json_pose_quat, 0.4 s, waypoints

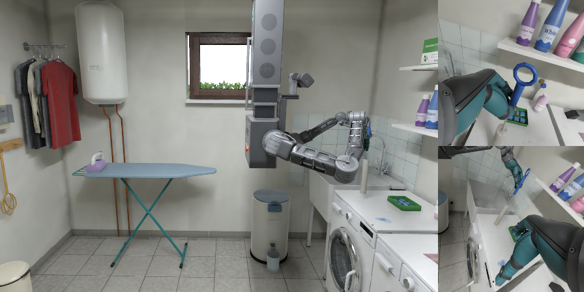R 525 -76 413, 0 3 -100, 71 70 2, 96, tips 15 -12 123, 21 106 124, 4 106 125, -13 107 122. L 746 248 436, 27 -68 -68, -93 -37 0, 11, tips 15 -31 124, 21 -58 125, 4 -58 125, -12 -52 122. Base. Camera -238 -1605 763, -1 98 -21, 100 1 1
{"right": {"position": [0.525, -0.076, 0.413], "rotation": [0.006, -0.387, -0.922, -0.015], "gripper": 0.096, "thumb": [0.015, -0.012, 0.123], "index": [0.021, 0.106, 0.124], "middle": [0.004, 0.106, 0.125], "ring": [-0.013, 0.107, 0.122]}, "left": {"position": [0.746, 0.248, 0.436], "rotation": [0.227, 0.759, -0.511, 0.333], "gripper": 0.011, "thumb": [0.015, -0.031, 0.124], "index": [0.021, -0.058, 0.125], "middle": [0.004, -0.058, 0.125], "ring": [-0.012, -0.052, 0.122]}, "base": [0.000, 0.000, 0.000]}

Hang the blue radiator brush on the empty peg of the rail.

{"right": {"position": [0.525, -0.076, 0.412]}, "left": {"position": [0.602, 0.200, 0.487], "rotation": [0.187, 0.813, -0.422, 0.354], "gripper": 0.000, "thumb": [0.015, -0.048, 0.119], "index": [0.020, -0.048, 0.122], "middle": [0.004, -0.052, 0.123]}}
